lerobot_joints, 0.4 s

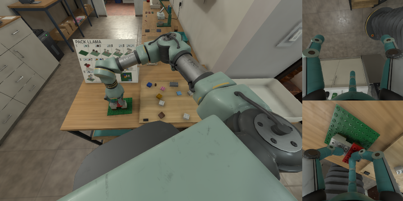R joints 88 14 -103 94 -120 91 -15, 477 -11 919, 0 0 -100, -36 -93 0, 15, tips 0 -32 134, 6 2 132, -7 3 132. L joints 16 110 1 121 -103 117 -99, 290 449 1167, 0 0 -100, 0 -100 0, 142, tips 0 82 147, 71 -41 147, -71 -41 147. Torso joints 414. Base. Head -27 56. Camera 87 -30 1437, 50 -25 -83, -45 -89 0
{"right_j1.pos": 88.4, "right_j2.pos": 13.9, "right_j3.pos": -103.1, "right_j4.pos": 94.3, "right_j5.pos": -119.8, "right_j6.pos": 91.2, "right_j7.pos": -15.0, "right_grip.pos": 10, "right_thumb_x.pos": 0.0, "right_thumb_y.pos": -32.0, "right_thumb_z.pos": 133.6, "right_index_x.pos": 6.0, "right_index_y.pos": 1.6, "right_index_z.pos": 132.1, "right_middle_x.pos": -7.0, "right_middle_y.pos": 3.2, "right_middle_z.pos": 132.1, "left_j1.pos": 16.5, "left_j2.pos": 109.9, "left_j3.pos": 1.1, "left_j4.pos": 121.2, "left_j5.pos": -103.3, "left_j6.pos": 116.7, "left_j7.pos": -99.4, "left_grip.pos": 100, "left_thumb_x.pos": 0.0, "left_thumb_y.pos": 82.0, "left_thumb_z.pos": 146.6, "left_index_x.pos": 71.1, "left_index_y.pos": -41.0, "left_index_z.pos": 146.5, "left_middle_x.pos": -71.1, "left_middle_y.pos": -41.0, "left_middle_z.pos": 146.5, "t1.pos": 414.4, "forward.pos": 0.0, "left.pos": 0.0, "turn_left.pos": 0.0, "pan.pos": -26.8, "tilt.pos": 56.0}

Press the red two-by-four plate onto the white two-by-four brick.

{"right_j1.pos": 87.9, "right_j2.pos": 13.6, "right_j3.pos": -103.4, "right_j4.pos": 93.7, "right_j5.pos": -119.9, "right_j6.pos": 90.8, "right_j7.pos": -15.2, "right_grip.pos": 4, "right_thumb_x.pos": 0.0, "right_thumb_y.pos": -23.1, "right_thumb_z.pos": 129.7, "right_index_x.pos": -5.3, "right_index_y.pos": -3.2, "right_index_z.pos": 124.1, "right_middle_x.pos": 3.6, "right_middle_y.pos": -1.8, "right_middle_z.pos": 124.1, "left_j1.pos": 15.7, "left_j2.pos": 109.9, "left_j3.pos": 1.4, "left_j4.pos": 120.7, "left_j5.pos": -103.2, "left_j6.pos": 116.5, "left_j7.pos": -99.6, "left_grip.pos": 100, "left_thumb_x.pos": 0.0, "left_thumb_y.pos": 82.0, "left_thumb_z.pos": 146.6, "left_index_x.pos": 71.1, "left_index_y.pos": -41.0, "left_index_z.pos": 146.5, "left_middle_x.pos": -71.1, "left_middle_y.pos": -41.0, "left_middle_z.pos": 146.5, "t1.pos": 414.0, "forward.pos": 0.1, "left.pos": 0.2, "turn_left.pos": 0.0, "pan.pos": -26.8, "tilt.pos": 56.0}
